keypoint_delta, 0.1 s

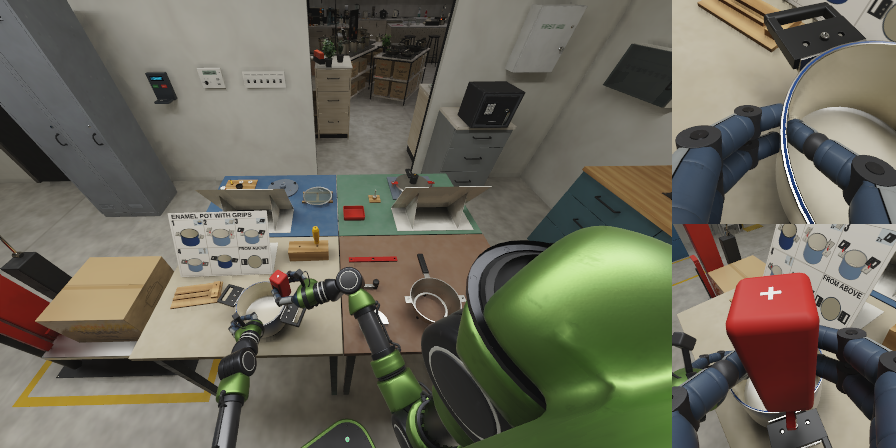R -170 678 401, -78 41 46, 52 2 86, 36, tips 0 -28 145, 12 25 146, -12 25 145. L -343 866 369, -57 58 58, 71 0 70, 0, tips 0 8 145, 12 -6 146, -12 -7 146. Base. Camera 1848, 0 71 70, 100 0 0

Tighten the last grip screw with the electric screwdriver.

R500503500508500512493499487t500524492i500480494m500481493 L500499499501501500501501500t500480489i500513494m500514494 B500500500
